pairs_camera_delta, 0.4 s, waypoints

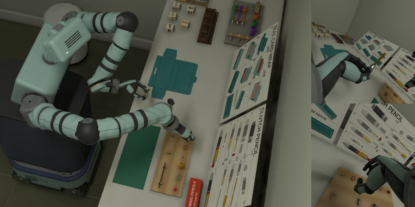R 113 135 1910, 1 37 93, 86 47 -20, 15, tips 14 20 90, 14 59 92, 6 37 62. L -49 -33 1982, 74 67 -9, -63 65 -43, 10, tips 12 -27 105, 18 -50 105, 3 -50 105. Base. Camera 1777, 2 -53 -84

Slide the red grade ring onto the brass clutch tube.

R: position x=+14 y=+32 z=+29 rotation rx=-5.6 ry=-7.3 rz=-14.1 thumb thumb_x=+0 thumb_y=+0 thumb_z=+0 middle middle_x=+0 middle_y=+0 middle_z=-1 | L: position x=+0 y=+0 z=+0 rotation rx=-0.5 ry=-0.5 rz=-0.5 grip=-10 thumb thumb_x=+1 thumb_y=-21 thumb_z=-8 index index_x=-1 index_y=+12 index_z=-5 middle middle_x=+1 middle_y=+8 middle_z=-4 | base forward=+0 left=+0 turn_left=+0.0
